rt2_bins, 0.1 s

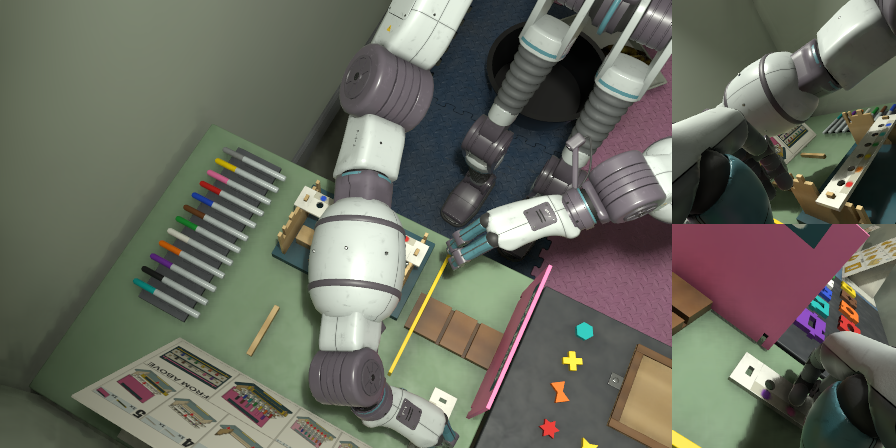R 792 91 3, 7 2 -100, -12 99 1, 30, tips 24 24 133, 24 93 135, 8 55 93. L 516 21 151, 31 -32 -90, -77 46 -43, 40, tips 21 -28 153, 30 -88 155, 6 -88 154. Camera 927 47 1147, -30 -22 -93, -57 82 -1

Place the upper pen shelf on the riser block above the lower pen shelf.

0 121 127 129 127 131 130 192 128 128 128 128 128 128 128 128 128 128 128 128 128 128 128 169 128 128 128 128 128 128 128 128 128
